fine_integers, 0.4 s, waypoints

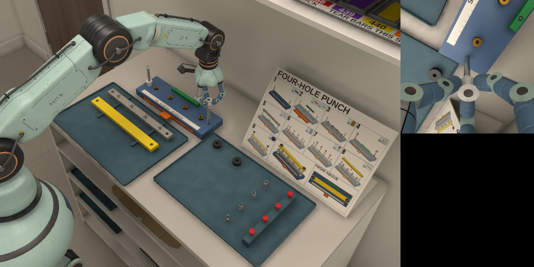R 656 -73 146, 1 -1 -100, 100 2 1, 17, tips 0 -16 146, 15 8 146, -15 9 146. Base. Camera -131 -816 1125, 49 48 -73, 70 -71 0
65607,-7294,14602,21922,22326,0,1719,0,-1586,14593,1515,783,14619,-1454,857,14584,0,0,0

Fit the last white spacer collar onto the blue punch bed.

65471,-7286,13605,21912,22311,45,246,0,-421,13989,-30,-149,13718,100,33,13707,0,1,0
